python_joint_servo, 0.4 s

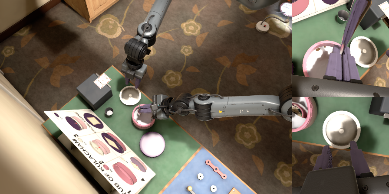R joints -14 4 -20 105 7 -78 -6, 367 -127 106, 20 7 -98, 34 -94 0, 36. L joints 20 31 -69 88 -10 -17 -131, 424 -8 97, 42 -63 -65, -70 -68 20, 6. Torso joints 595. Base. Camera 700 254 1109, -30 -27 -92, -70 72 2
right.servo_j([-0.251, 0.073, -0.355, 1.833, 0.122, -1.360, -0.111])
right.gripper.move(0.036)
left.servo_j([0.349, 0.533, -1.206, 1.537, -0.174, -0.304, -2.285])
left.gripper.move(0.006)
torso.move(0.595)
base.move(0.000, 0.000, 0.000)

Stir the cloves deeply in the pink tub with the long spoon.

right.servo_j([-0.250, 0.072, -0.355, 1.834, 0.122, -1.361, -0.110])
left.servo_j([0.342, 0.516, -1.387, 1.614, 0.271, -0.624, -2.741])
left.gripper.move(0.000)
